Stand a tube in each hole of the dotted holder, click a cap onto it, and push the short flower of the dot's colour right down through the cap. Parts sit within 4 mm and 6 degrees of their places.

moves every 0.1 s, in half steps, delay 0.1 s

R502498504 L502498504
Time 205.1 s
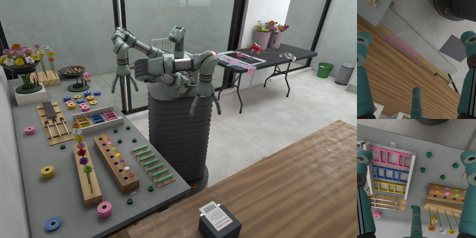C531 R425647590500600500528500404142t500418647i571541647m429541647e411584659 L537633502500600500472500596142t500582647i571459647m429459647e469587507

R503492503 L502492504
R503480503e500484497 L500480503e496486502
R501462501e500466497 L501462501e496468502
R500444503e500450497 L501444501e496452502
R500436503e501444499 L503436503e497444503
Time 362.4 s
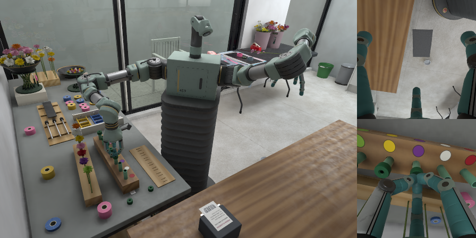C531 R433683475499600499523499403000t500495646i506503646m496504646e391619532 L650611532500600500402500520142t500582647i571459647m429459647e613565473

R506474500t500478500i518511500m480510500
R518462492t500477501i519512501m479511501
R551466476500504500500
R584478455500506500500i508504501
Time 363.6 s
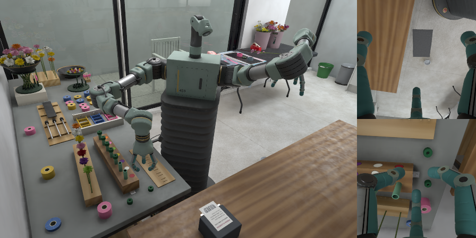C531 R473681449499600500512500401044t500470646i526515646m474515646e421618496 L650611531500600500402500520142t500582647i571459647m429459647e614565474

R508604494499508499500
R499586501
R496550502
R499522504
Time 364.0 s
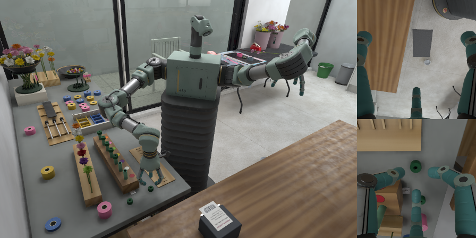C531 R478698445500600500507500400044t500470646i526515646m474515646e428629494 L650611531500600500402500520142t500582647i571459647m429459647e614565474

hold
hold
hold
hold
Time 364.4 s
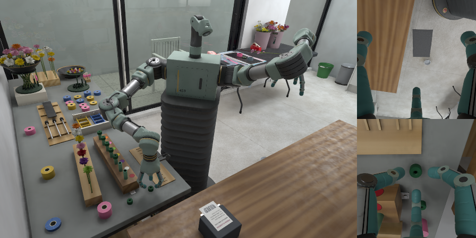C531 R479701445500600500507500400044t500470646i526515646m474515646e428632494 L650611531500600500402500520142t500582647i571459647m429459647e614565474

hold
R496498502
hold
hold
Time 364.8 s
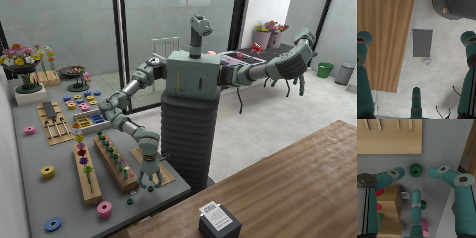C531 R478701445500600500507500400044t500470646i526515646m474515646e428632494 L650611531500600500402500520142t500582647i571459647m429459647e614565474

R497498503
hold
hold
R499514504500502500500i499500500m501500500
R500532506t500507498i491495497m509495497
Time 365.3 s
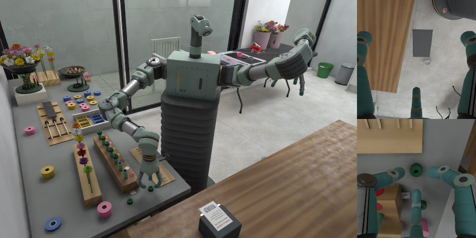C531 R478701445500600500507500400044t500470646i526515646m474515646e428632494 L650611531500600500402500520142t500582647i571459647m429459647e614565474

R500542506t500503500i498499500m503499500
R502536504t500506499i493496498m507496498
R499520501t500514495i483491492m517490492
Rt500502500i497499500m503498500
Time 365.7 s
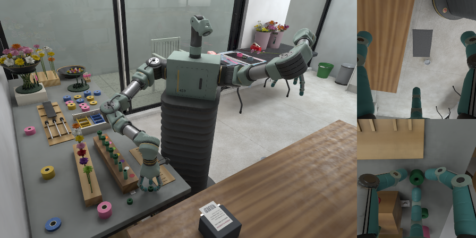C531 R478708446500600500506500400031t500476645i520511645m480512645e429635495 L650611531500600500402500520142t500582647i571459647m429459647e614565474

Rt500508497i490494496m510494496
Rt500494503i509505504m491505504
Rt500493503i509505504m490506504
Rt500492503i511506504m489506504
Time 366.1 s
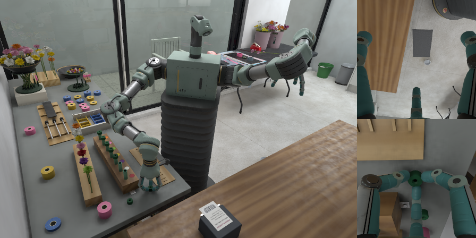C531 R478708446500600500506500400026t500478646i517510645m483510645e429636495 L650611531500600500402500520142t500582647i571459647m429459647e614565474

R500494503t500494500i507504501m493504501
R500476503
R500456503i501501499m499501499
R497442503
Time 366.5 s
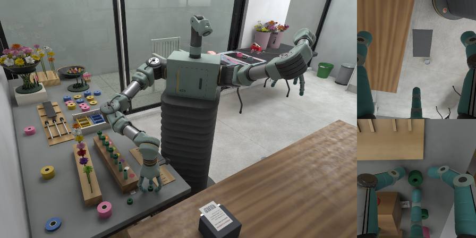C531 R478707446500600500506500400045t500470647i526515647m474515647e429636495 L650611531500600500402500520142t500582647i571459647m429459647e614565474

R497444503e493474493
R499472501
R499498501
R499512501
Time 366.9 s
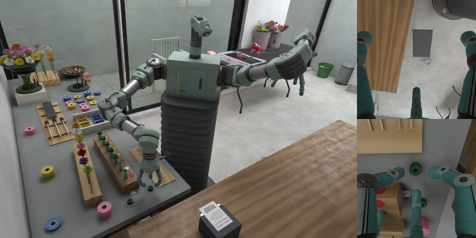C531 R478699446500600500506500400045t500470646i526515646m474515647e427631494 L650611531500600500402500520142t500582647i571459647m429459647e614565474

hold
hold
hold
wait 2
R499516504t500504500i496498500m504497500
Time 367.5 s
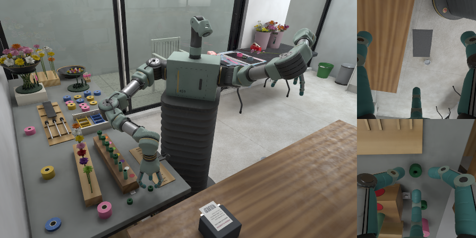C531 R478701446500600500506500400045t500470646i526515646m474515647e428632494 L650611531500600500402500520142t500582647i571459647m429459647e614565474

R497532506
R499542507t500501500i499499500m501499500
R499536504t500507498i491495497m509495497
R499520504500498500500t500501500i499499500m501500500
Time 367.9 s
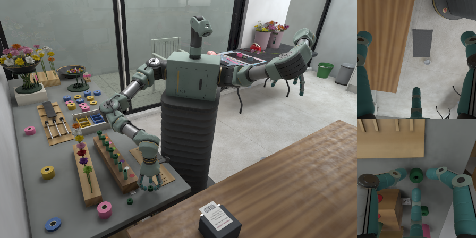C531 R478706446500600500506500400038t500473646i523514646m477513646e428635495 L650611531500600500402500520142t500582647i571459647m429459647e614565474

Rt500507498i491495497m510495497
Rt500498501i503501501m497502501
R499498501
hold
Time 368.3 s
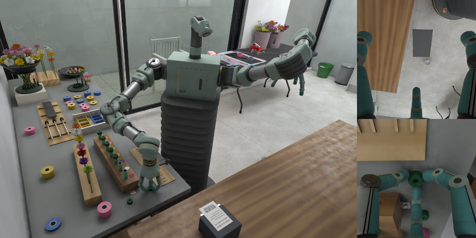C531 R478708446500600500507500400028t500477646i518511645m482511645e429637495 L650611531500600500402500520142t500582647i571459647m429459647e614565474

R499498501
Ri501501501
hold
Rt500504500i496498500m503498500
hold
Rt500504500i496498500m503498500
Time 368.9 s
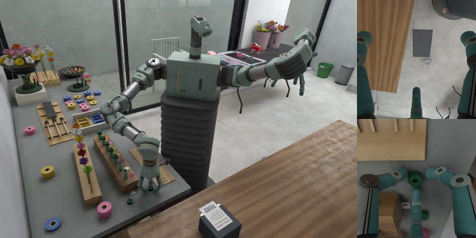C531 R478708446500600500507500400034t500475646i522512647m478513646e429637495 L650611531500600500402500520142t500582647i571459647m429459647e614565474

Rt500504500i496498500m503498500
Rt500504500i496498500m503498500
Rt500504500i496498500m503498500
R499486501t500499500i500499500m504498500
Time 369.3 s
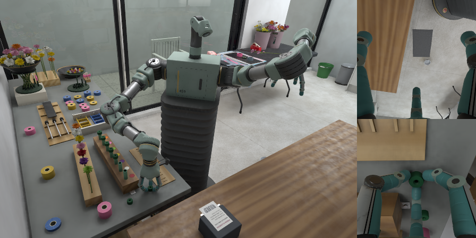C531 R478708446500600500507500400024t500480646i517510647m482510646e429637495 L650611531500600500402500520142t500582647i571459647m429459647e614565474

R499466501t500508496i489493494m511494495
R494432503500498500500t500518490i478487485m522488486
R488398508500494500500t500522488i473485482m524486483
R468378517500490500500t500518491i479488487m519488488
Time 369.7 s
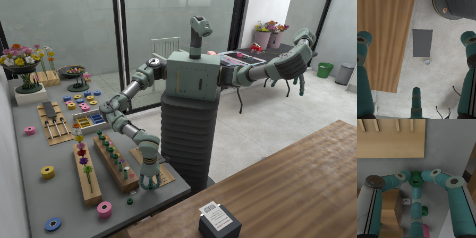C531 R478704446500600500507500400020t500482646i515509646m485509646e428634495 L650611531500600500402500520142t500582647i571459647m429459647e614565474

R440376527500486500500
R410396539501486499500t500520490i477486485m521487486
R385422549501486499500t500522488i474484482m524486483
R371448555501486499500t500524486i472483479m527484480e405478581
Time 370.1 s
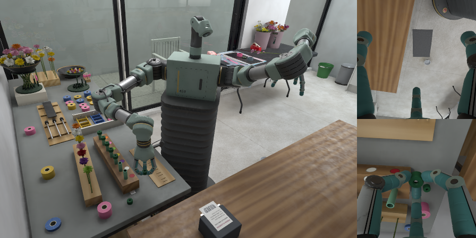C531 R470684450500600500514500401019t500482646i515509645m485509645e418620498 L650611531500600500402500520142t500582647i571459647m429459647e614565474

R369464557500488500500
R383476551500490500500
R410482539501492501500t500519491i478486486m521488487
R443490527t500517492i480487488m518489489
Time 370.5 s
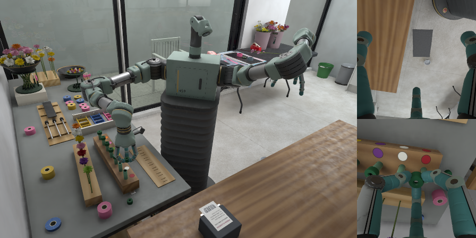C531 R448676460500600499521499402019t500482645i514509645m485509645e402616513 L649611531500600500402500520142t500582647i571459647m429459647e614565474

R472492513
hold
hold
hold
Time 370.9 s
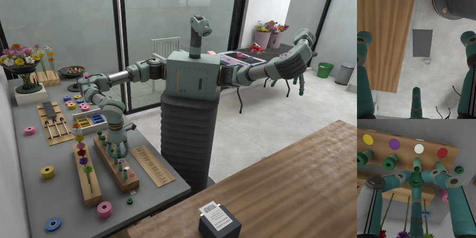C531 R441675463500600500524500403019t500482646i515509646m485509645e398616519 L650611531500600500402500520142t500582647i571459647m429459647e614565474

hold
R500498503
hold
R503498503
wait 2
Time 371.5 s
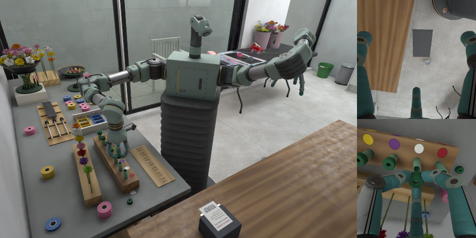C531 R441675463500600500523500403019t500482646i515509646m485509645e398616519 L650611531500600500402500520142t500582647i571459647m429459647e614565474

hold
R499520501500500506500
R500540500500500508500
R500548500
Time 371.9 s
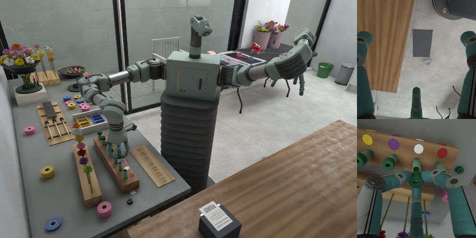C531 R441677463499600501523501403019t500482646i515509646m485509645e398616518 L650611531500600500402500520142t500582647i571459647m429459647e614565474

R500536500502500504500
R499520501
R499514501
R500512503i481486487m518488488
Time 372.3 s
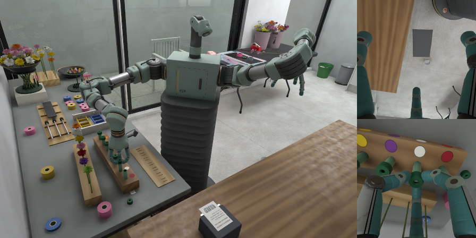C531 R441683463496600502523503403019t500482646i515509646m485509645e400619517 L650611531500600500402500520142t500582647i571459647m429459647e614565474

R500512503
R500508503
hold
hold
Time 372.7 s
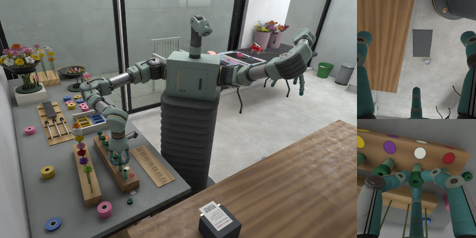C531 R441685463496600502523503403019t500482646i516508646m485509645e400621517 L650611531500600500402500520142t500582647i571459647m429459647e614565474

Rt500518491i480488488m517488489
hold
R500500503t500521488i477486484m520486486
R499510501t500523487i475484482m523485484
R499522501i474484482
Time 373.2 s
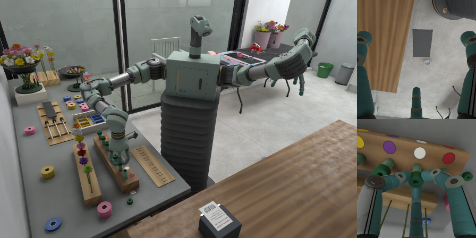C531 R441685463496600502523503403019t500482646i515508646m485508645e400621517 L650611531500600500402500520142t500582647i571459647m429459647e614565474

R499530501m524484483
R500534503t500524486i472483480m525483481
R499534504t500526484i468482475m530483476
Rt500529482i466481472m533482473
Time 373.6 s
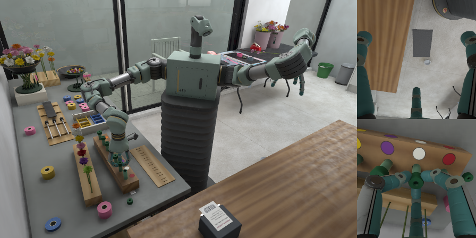C531 R441687462496600501523502403019t500482645i515508645m485508645e401623517 L650611532500600500402500520142t500582647i571459647m429459647e614565474

Rt500530481i465480470m534481472
hold
Ri465480471
R497526506t500524487i472484480m527485481
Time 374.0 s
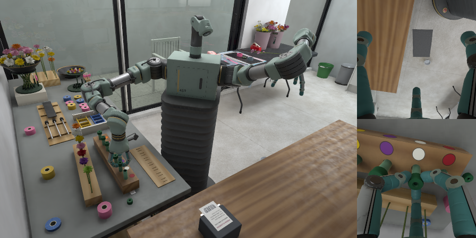C531 R441688462496600501523502403018t500482645i514508644m485508644e401623517 L650611532500600500402500520142t500582647i571459647m429459647e613565473

R497516506t500509496i489494495m510494495
R497506506t500499500i500500501m500500501
R496496504t500498500i502501500m499501500
R496484504500500500500t500497500i503501500m498501500
R499462504t500497500i503502500m498502500
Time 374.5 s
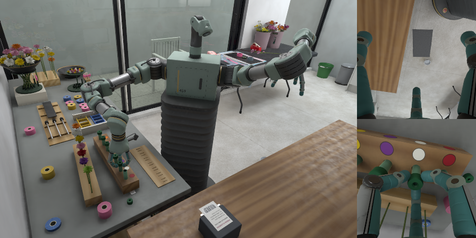C531 R441688462496600502523503403022t500480645i516508645m483509645e401623517 L650611531500600500402500520142t500582647i571459647m429459647e613565474

R501444501t500492500i508505501m493505501
R509434487499508499500t500493501
R520440464499516499500i506504501m494504501
R536458425499526499500t500498501i504502501m497502501
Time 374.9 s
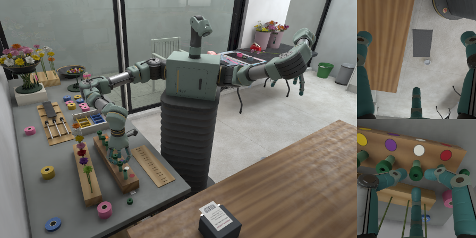C531 R441680462496600501523502403036t500473646i522512645m478513645e400618516 L650611532500600500402500520142t500582647i571459647m429459647e614565474

R552478393499532499500
R561500371497536497500t500499500i501501501m499501501e602512403
R565516370497538497500e613522409
R559542386497538497500
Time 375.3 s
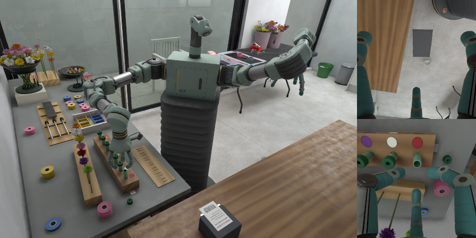C531 R448675445497600501505501400043t500470647i526514646m475514646e411614503 L649611531500600500402500520142t500582647i571459647m429459647e614565474

R545566409497538497500
R527592444496536496500
R510604474496530496500
R500598494496522499500
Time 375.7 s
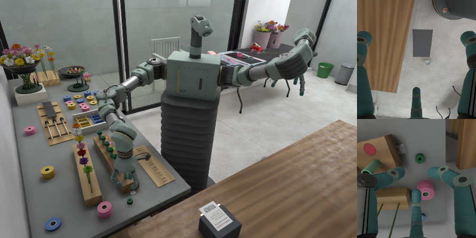C531 R457685427499600501483501402044t500470646i526515647m474515647e428621491 L650611531500600500402500520142t500582647i571459647m429459647e614565474

R497578503497514500500
R499546504
hold
hold
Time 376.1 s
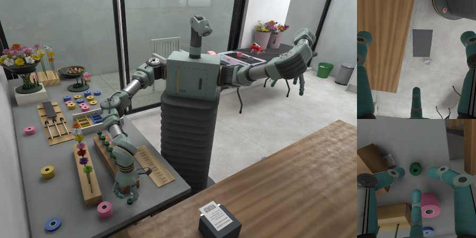C531 R457700426500600500472500404044t500470646i526515647m474515647e432630492 L650611531500600500402500520142t500582647i571459647m429459647e614565474

hold
hold
hold
hold
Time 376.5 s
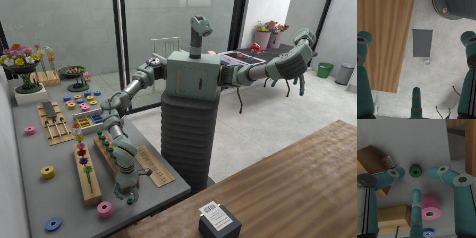C531 R457701426500600499472499404044t500470646i526515647m474515647e432630492 L650611531500600500402500520142t500582647i571459647m429459647e614565474

R497496503
hold
hold
hold
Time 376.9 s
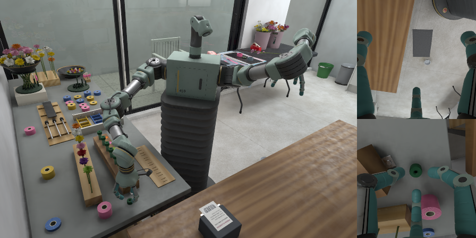C531 R457701426500600499472499404044t500470646i526515647m474515647e432630492 L650611531500600500402500520142t500582647i571459647m429459647e614565474

R497516503t500501500i498499499m501499499
R499534504501502499500t500507498i490494496m510494496
R499544504t500503500i497498500m503498500
R502536504t500505499i493496498m507496498
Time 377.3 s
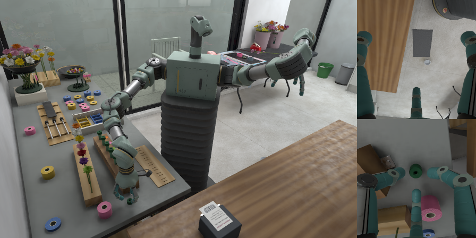C531 R457703426500600500472500404039t500472646i523513646m477514646e432631492 L650611531500600500402500520142t500582647i571459647m429459647e614565474

R500520503t500514495i484491492m516491493
Rt500503499i496498499m503498499
Rt500496502i506504503m494504503
Rt500494503i510505505m491505504
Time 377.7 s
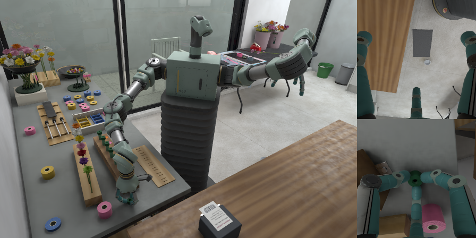C531 R457708427500600500471500404020t500479644i514508643m486509643e434634492 L650611531500600500402500520142t500582647i571459647m429459647e614565474

Ri508504503m492504503
Rt500503501i498499501m502499501
Rt500506500i495497500
Rt500506500m505497500
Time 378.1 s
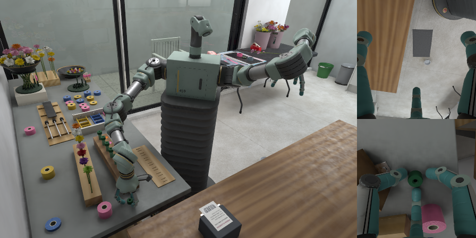C531 R457708427500600500471500404036t500475647i522513647m477513647e434634492 L650611531500600500402500520142t500582647i571459647m429459647e614565474

Rt500506500i495497500m505497500
Rt500506500i495497500m505497500
Rt500504499i495497499m505497499
R497494503t500510495i488493493m512493493
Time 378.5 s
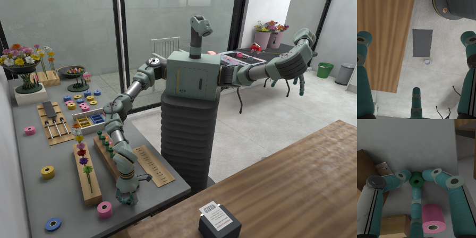C531 R457708427500600500472500404023t500482648i517510648m483510647e434634492 L650611531500600500402500520142t500582647i571459647m429459647e614565474

R497476503t500519489i477486484m523486484
R499450504500496500500t500526484i469482475m531482476
R498414509500484500500t500525485i470483477m530483478
R494388519500468500500m529483479
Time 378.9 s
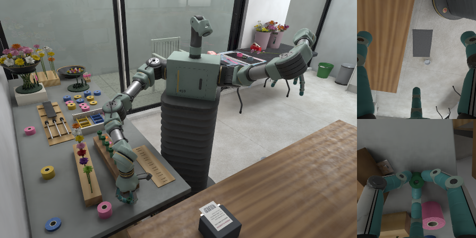C531 R457705427500600500472500404019t500483646i515508646m485509646e433633492 L650611531500600500402500520142t500582647i571459647m429459647e614565474

R482372543500452500500
R475376569500444500500
R465400595500444500500
R461426605500450500500
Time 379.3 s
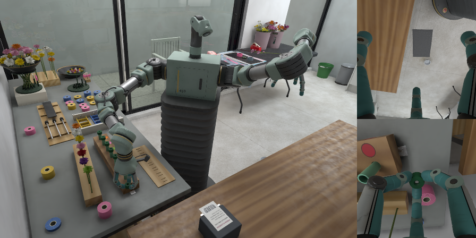C531 R455685432500600500495500400019t500484646i515508646m485510646e423622495 L650611531500600500402500520142t500582647i571459647m429459647e614565474

R465454595501462499500
R472472572501474499500
R485488540503486500500
R494496519
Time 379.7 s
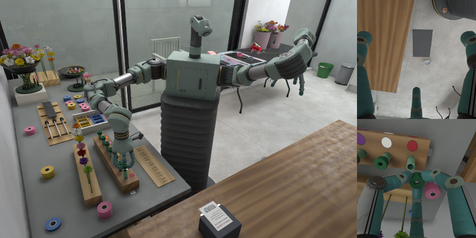C531 R450675448500600499520499402019t500484646i515508646m485510646e409617506 L650611532500600500402500520142t500582647i571459647m429459647e614565474

hold
hold
Ri470484478m528481479
R500500503501500499500
